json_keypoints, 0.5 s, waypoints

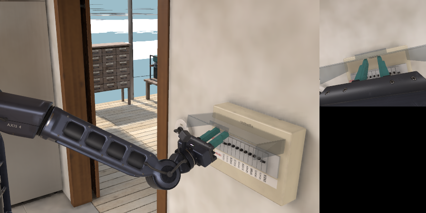R 750 -300 1463, 94 0 34, 0 -100 0, 27. Camera 71 -970 1841, 54 79 -30, 83 -56 1
{"arm": {"points": [637.0, -300.1, 1422.0, 749.9, -276.6, 1462.8, 749.8, -323.7, 1462.8]}}

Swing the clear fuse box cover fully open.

{"arm": {"points": [629.1, -299.9, 1417.7, 741.8, -276.7, 1459.1, 741.8, -323.7, 1458.9]}}
